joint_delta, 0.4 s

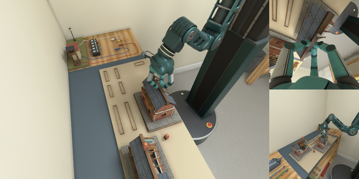R joints -13 7 121 -9 -91 -160, 442 81 200, -2 9 -100, -99 15 4, 6, tips 0 -21 152, 4 3 151, -7 4 147. Torso joints 799. Base. Camera 707 403 705, -24 -55 -80, -90 44 -4

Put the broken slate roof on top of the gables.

R496495488497517506494t500512495i486497492m506497497 B500500500
